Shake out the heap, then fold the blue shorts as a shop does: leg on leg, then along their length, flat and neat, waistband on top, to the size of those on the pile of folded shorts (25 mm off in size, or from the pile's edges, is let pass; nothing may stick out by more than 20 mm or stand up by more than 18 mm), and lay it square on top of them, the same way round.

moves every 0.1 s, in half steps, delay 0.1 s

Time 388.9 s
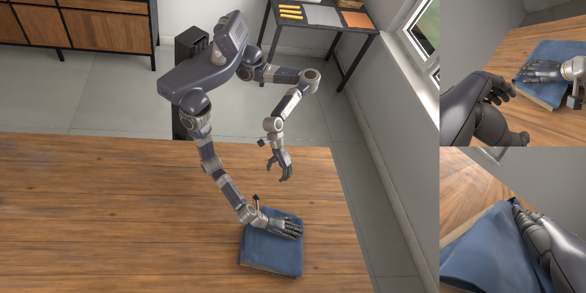C554 R612825366539592494591460487030t556604575i526643599m504654601r483645597l460623585e525794433 L598773412491597479431509572059t515491624i521416625m504416626r487415621l472413609e631712505

R499478502i500502498m500500499
R499474502i500499503m500501499
R497470501i500498503m500500499
R497468501i500499502m500499501
R497468501
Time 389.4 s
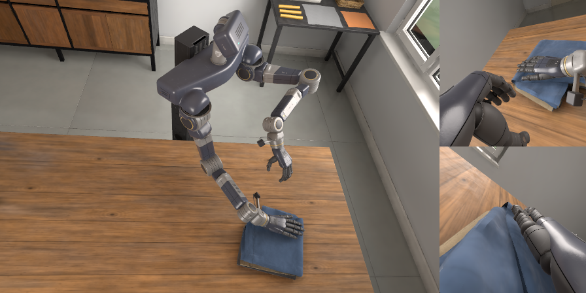C554 R612820366539592494591461487030t556604575i527643597m505655601r483645598l460623585e526794432 L598773412491597479431509572059t515491624i521416625m504416626r487415621l472413609e631712505

R497470501e512496500
R498472499
R499478502
R499482502
R499488502
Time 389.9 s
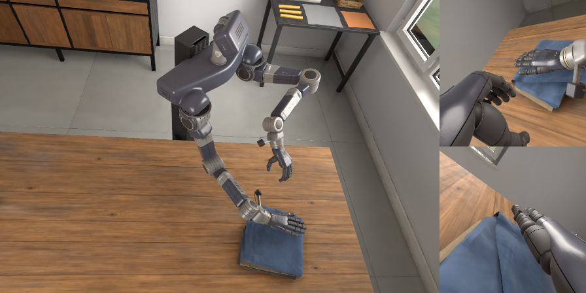C554 R612813366539592494591461487030t556604575i527644596m505653602r483645598l460623585e527793432 L598773412491597479431509572059t515491624i521416625m504416626r487415621l472413609e631712505

hold
hold
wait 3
R498500499
hold
R499498502
